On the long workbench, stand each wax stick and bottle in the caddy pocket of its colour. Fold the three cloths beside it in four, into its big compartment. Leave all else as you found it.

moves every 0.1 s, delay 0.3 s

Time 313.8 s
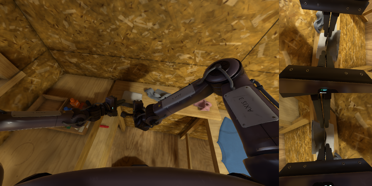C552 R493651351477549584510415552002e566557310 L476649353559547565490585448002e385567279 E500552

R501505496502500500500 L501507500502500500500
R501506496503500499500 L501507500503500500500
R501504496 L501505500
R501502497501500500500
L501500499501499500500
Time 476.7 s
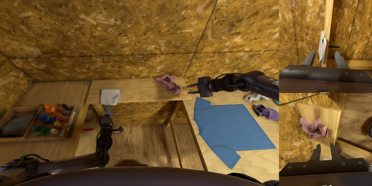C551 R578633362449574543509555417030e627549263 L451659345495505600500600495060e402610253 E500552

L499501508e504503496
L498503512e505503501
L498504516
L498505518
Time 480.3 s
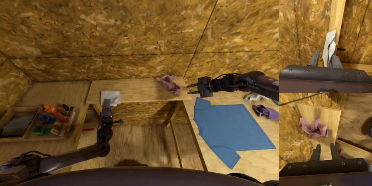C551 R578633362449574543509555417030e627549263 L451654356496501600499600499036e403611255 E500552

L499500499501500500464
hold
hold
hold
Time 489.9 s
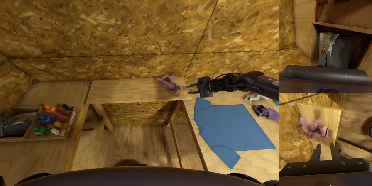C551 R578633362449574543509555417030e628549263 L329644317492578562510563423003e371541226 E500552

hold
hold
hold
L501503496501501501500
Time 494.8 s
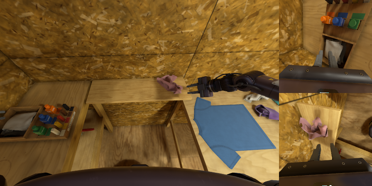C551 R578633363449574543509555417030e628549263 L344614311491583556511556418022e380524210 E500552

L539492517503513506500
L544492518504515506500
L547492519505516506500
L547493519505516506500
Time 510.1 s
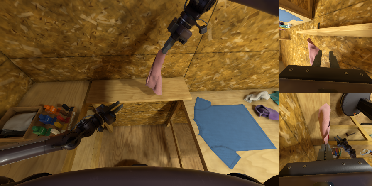C551 R529572369453588497512503401002e584512295 L473638340563521575424500565022e378580254 E500552

L519491502507495497500
L523489503508494496500
L527488504510493496500
L530486505512492495500
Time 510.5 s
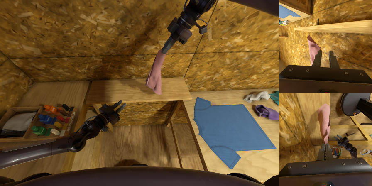C551 R529572369453588497512503401002e584512295 L478636341561514578421498561022e381585256 E500552

L532484506513491494500
L531483508513491495500
L529484510513491496500e545529512
L524486511513491496500e544524512
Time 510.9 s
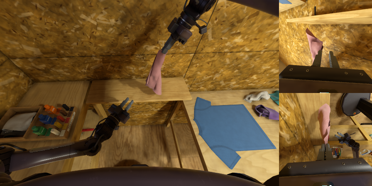C551 R529572369453588497512503401002e584512295 L490631343552498585415495552022e392599259 E500552

L520487511511492496500
L516489510509493497500
L513491508508495498500
R499499497 L509493507506496498500
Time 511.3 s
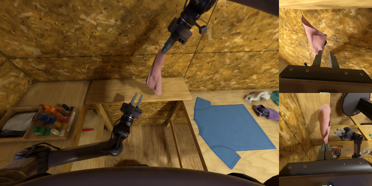C551 R529572369453588497512503401002e584512295 L502624348539477589408492539022e411612263 E500552

L506494505505496498500
L505495503
L503497501502499500500
hold
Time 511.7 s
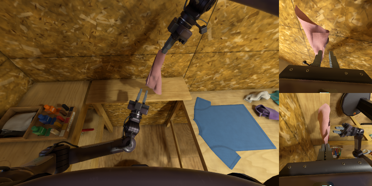C552 R529571369453588497512503401002e584512295 L508620353530465588405492530022e424617265 E500552

L499499499
hold
hold
hold
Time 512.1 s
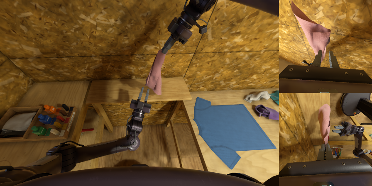C552 R529571369453588497512503401002e584512295 L510619354528461588404491527022e428618265 E500552

L501497502
L503495505
L504494509
L503494511
L503494511
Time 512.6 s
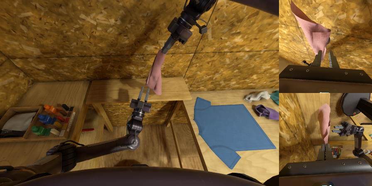C551 R529571369453588497512503401002e584512295 L510618355528461588404491527022e428618266 E500552

L503494511
L503493510
L502494509
L502495508
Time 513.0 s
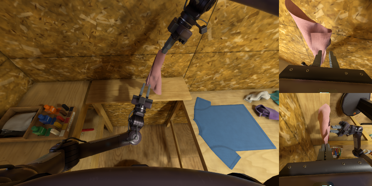C552 R529571369453588497512503401002e584512295 L512616360528461588404491527022e430617268 E500552

L502496506
L501497503
L500498502
hold
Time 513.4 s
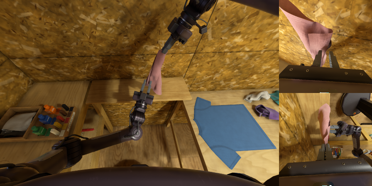C552 R529571369453588497512503401002e584512295 L514614365528461588404491527022e432616271 E500552

hold
L499499498500500500478
hold
hold
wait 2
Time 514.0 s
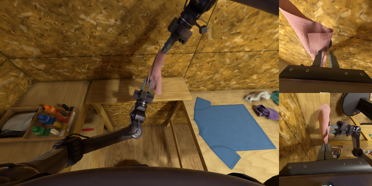C552 R529571369453588497512503401002e584512295 L514613366528461588404491527022e433616272 E500552

hold
hold
hold
hold
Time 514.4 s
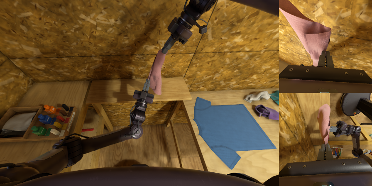C552 R529571369453588497512503401002e584512295 L514613366528461588404491527002e433616272 E500552

hold
hold
hold
hold
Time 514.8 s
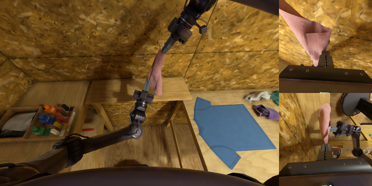C552 R529571369453588497512503401002e584512295 L514613366528461588404491527002e433616272 E500552

hold
hold
hold
hold
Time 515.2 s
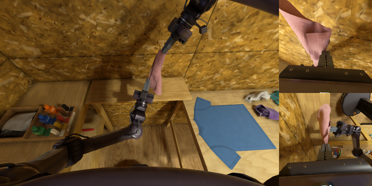C552 R529571369453588497512503401002e584512295 L514613366528461588404491527002e433616272 E500552

hold
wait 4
R500501496501500499500 L497498497499501502500
R501503494502500499500 L495496496498502505500
R501504493502501499500 L494496494497504507500
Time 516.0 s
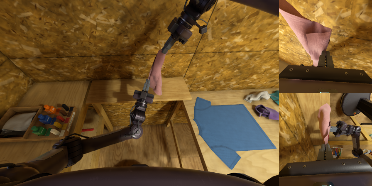C552 R529571369453588497512503401002e584512295 L514613366528461588404491527002e433616272 E500552

R501504493502501499500 L494496493496504508500
R501505492503500499500 L493496494496504508500
R502506492504501499500 L493495494496505509500
R502506492504501498500 L493495493496505510500
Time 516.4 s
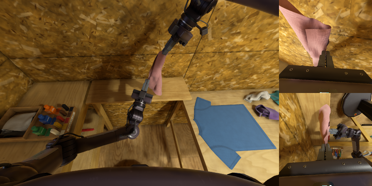C552 R530573368454589499511505401002e587513293 L513612364533466588406486530002e426614272 E500552

R502506491504501498500 L493495492496505511500
R502506491504501499500 L492494492495506511500
R503506491504501499500 L492494492495506511500
R503507491504501498500 L492495492495506512500
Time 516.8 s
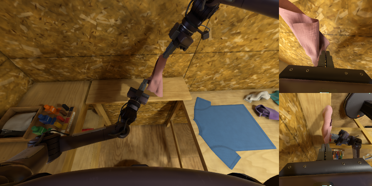C552 R531576365456590505510510401002e594515291 L510611362543477587411475538002e413608273 E500552

R503507490505501498500 L491495492494507512500
R503507490505501498500 L491494492494507512500
R504507490504501498500 L491493491494506513500
R504508490504501498500 L491493491494506513500
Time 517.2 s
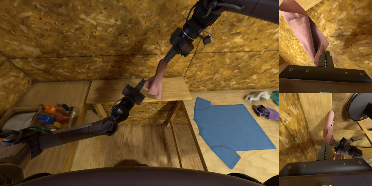C552 R532579362458590511509516402002e600517287 L507609359553493584420464547002e401599273 E500552

R504508490505501499500 L492494491494507513500
R503508490505502499500 L492495491494507513500
R504508490505502498500 L491494491494507513500
R504508490505501498500 L491495490494507513500
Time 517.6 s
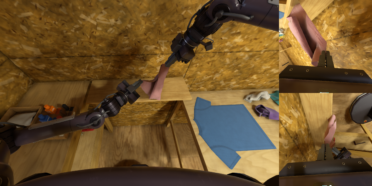C551 R534582358461590518508523403002e606519283 L503606356561512579433454559002e390587273 E500552

R504508490505501498500 L492495490494507513500
R503508490505501498500 L492495491494506513500
R503507491505501498500 L491495492494506513500
R504507491504501499500 L492495491494506512500
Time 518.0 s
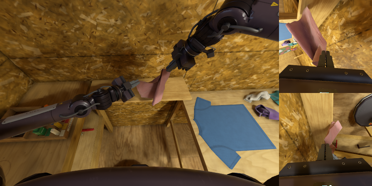C551 R536586354464590526506530405002e611521279 L499604352564531570449448569002e384576272 E500552

R504507491504501499500 L493495491494506512500
R504507491504502498500 L493495492495506512500
R503506492504501498500 L493496493495506511500
R502505492504501499500 L493496493495505510500e504486512
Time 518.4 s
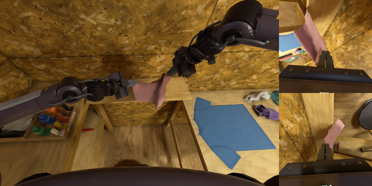C551 R537590351467588533505537407002e615524276 L495602349563548561466447577002e382568274 E500552

R502505492504501499500 L493496493495505510500
R502505493503501499500 L494496493496504509500
R502505493503501499500 L495496493496504508500
R502504494503501499500 L495497494496504507500
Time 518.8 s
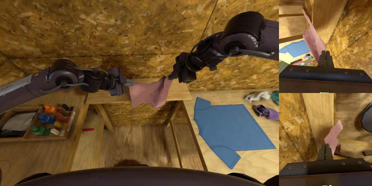C551 R538593348469587539505542409002e617526273 L492600346558563552481448584002e383562279 E500552

R502503495502500499500 L496497495497503506500
R501502496 L497498497499502504500
R500500497501500500500
L500500498500500500500
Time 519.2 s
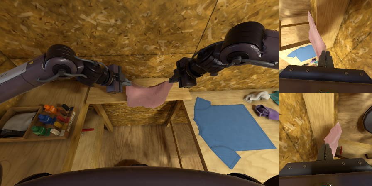C551 R539596345471585543504546411002e619527271 L489598344553573544493452588002e386558283 E500552

L500499498
hold
hold
hold
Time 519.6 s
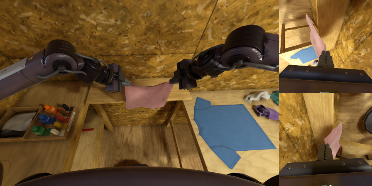C551 R540596344472585544504547412002e620528271 L488598343551575542496453588002e387557284 E500552

R499499500
hold
hold
hold
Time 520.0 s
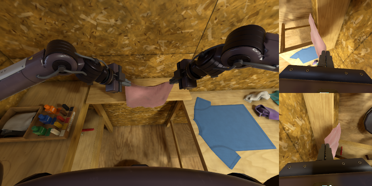C551 R540596344472585544504547412002e620528271 L489598343551575542496453588002e387557284 E500552

hold
hold
hold
hold
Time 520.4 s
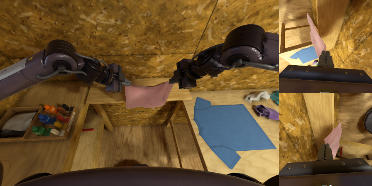C551 R540596345472585544504547412002e620528271 L489598343551575542496453588002e387557284 E500552

hold
R500501499 L499501499
R500502500501500500500 L499502500501500500500
R500504501502500500500 L499504501502500500500
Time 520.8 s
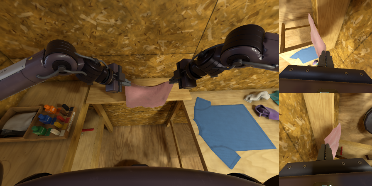C551 R540596345472585544504547412002e620528271 L489598343551575542496453588002e387557284 E500552

R500506502503500500500 L499506502503500500500
R500509504504500500500 L499509504504500500500
R500511505505500500500 L499512505504500501500
R500514506506500500500 L498514507505500501500
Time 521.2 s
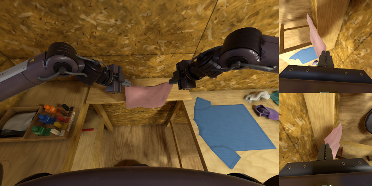C551 R540598345472584546504549413002e620529271 L488600344551574544496451587002e386558283 E500552

R500515508506500501500 L498514509506500500500
R500516512507501501500 L498516512507500500500
R500517515507501500500e497506508 L498517515508500500500
R498518518507500500500e495505511 L497517519507500500500
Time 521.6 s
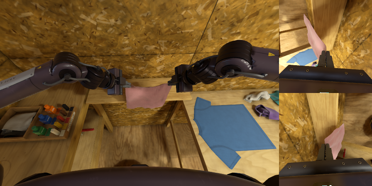C551 R540604349472581552504555417002e620532272 L488605348550571549496445584002e386561282 E500552

R498518522507499500500 L497518522506500500500
R498518526506500500500 L497518527506500500500
R498518530506500501500 L497518530506500500500
R497517532505500501500 L497516531505500500500
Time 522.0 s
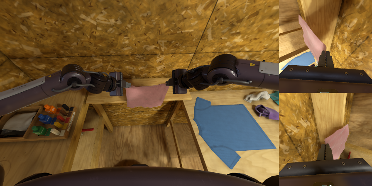C551 R539612357471575560503563423002e620535275 L487613356550566556496437578002e385565281 E500552

R497514531504500500500 L497515531504500500500
R497510530503500500500 L497511531503500500500
R497507529 L497507529502500500500
R497504527501500500500 L497503526
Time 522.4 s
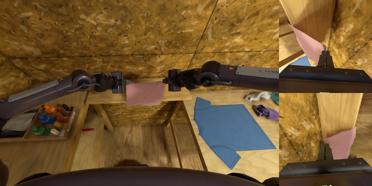C552 R538620370471570565503569428002e615539282 L486622369550562561497431573002e388570282 E500552

R498501524e483501516 L498501524501500500500
R499500521501500500500e484500514 L498500522
R499499520 L498500520
R498499517 L498499517
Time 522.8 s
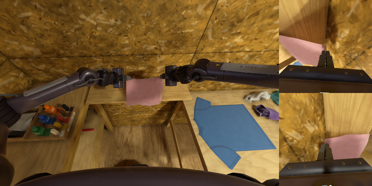C552 R537623384471568567503571429002e609541290 L485625382550561562497430571002e394572287 E500552

R498499514 L499498514
R499499510 L499498511
R500499507 L499499507
R500499504 L499499504
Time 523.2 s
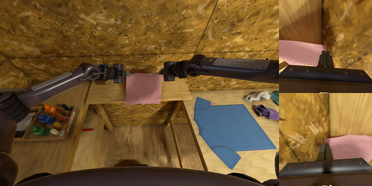C552 R537623393471568567503571430002e603541294 L484625392550560562497430571002e399572291 E500552

R500499502 L500499502
L500499500
hold
hold
